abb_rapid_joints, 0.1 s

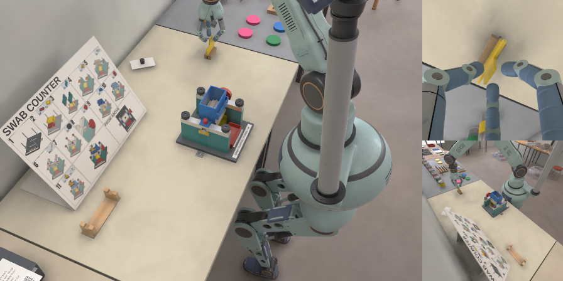R joints 34 33 89 7 50 -39, 436 -310 85, 0 0 -100, 100 0 0, 26, tips 0 -21 147, 18 11 146, -18 11 146. Torso joints 208. Base. Camera -44 876 1013, 23 -60 -77, -92 -39 2
MoveAbsJ [34.3,32.7,88.6,7.5,50.4,-38.7], vmax, fine, tool0;
g_MoveTo 26.0;
Set_thumb [0.0,-21.1,146.7];
Set_index [18.1,10.6,146.2];
Set_middle [-18.1,10.6,146.2];
Set_torso [207.6];
Set_base [0.0,0.0,0.0];

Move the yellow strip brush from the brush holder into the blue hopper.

MoveAbsJ [34.2,33.0,88.8,7.5,49.8,-38.7], vmax, fine, tool0;
g_MoveTo 25.7;
Set_thumb [0.0,-20.6,146.7];
Set_index [18.1,10.7,146.2];
Set_middle [-18.1,10.7,146.2];
